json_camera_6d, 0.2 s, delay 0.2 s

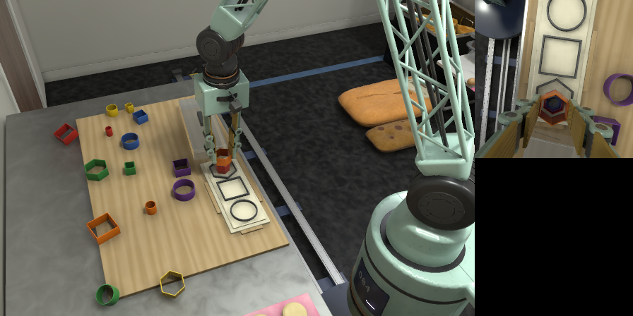R -41 -19 1228, -1 73 68, -93 24 -27, 43. Base. Camera 925, 1 -73 -68
{"arm": {"position": [-0.041, -0.019, 1.228], "rotation": [0.357, 0.640, -0.681, -0.934, 0.237, -0.267], "gripper": 0.043}, "base": [0.000, 0.000, 0.000]}

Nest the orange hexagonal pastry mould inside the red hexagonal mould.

{"arm": {"position": [-0.041, -0.015, 1.231], "rotation": [0.357, 0.642, -0.679, -0.934, 0.239, -0.265], "gripper": 0.034}, "base": [0.000, 0.000, 0.000]}
